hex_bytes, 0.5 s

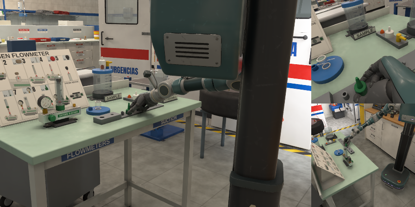R -107 375 1324, -73 67 -9, -12 0 99, 14, tips 15 27 124, 16 68 125, 6 43 74, -10 40 66, -21 39 60. Base. Camera 395, 1 25 97, 100 -2 0

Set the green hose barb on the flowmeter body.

8127FC7E480C7FF7F8FFF8078787E180B78C7E28018007D88008007D98048007D7800800800
